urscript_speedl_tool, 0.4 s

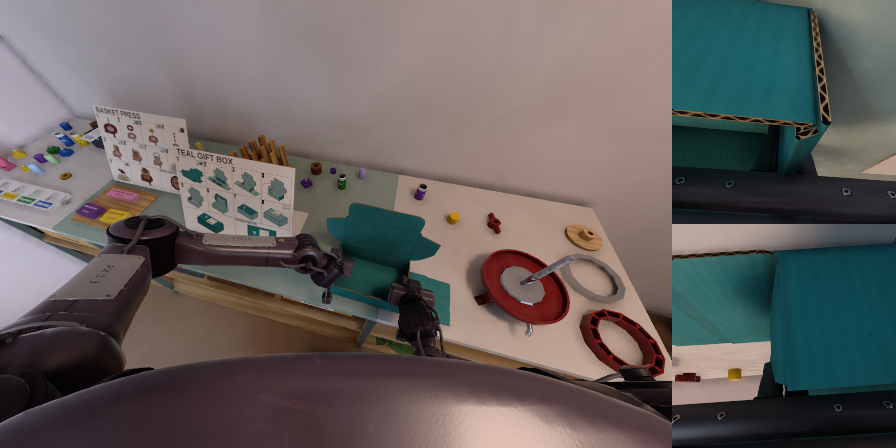R 217 659 261, 19 65 74, -97 0 24, 2. L 9 678 339, 15 83 54, -96 0 27, 10. Base. Head 0 54. Camera 701, 0 81 59, 100 0 0

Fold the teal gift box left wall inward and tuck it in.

speedl(in_tool([0.000, 0.000, -0.001, 0.00, 0.00, 0.00]), a=5) # right
rq_move(255) # right
speedl(in_tool([0.006, 0.000, 0.005, 0.00, 0.00, 0.00]), a=5) # left
rq_move(236) # left
set_base([0.000, 0.000, 0.000])
set_head([0.00, 0.00])
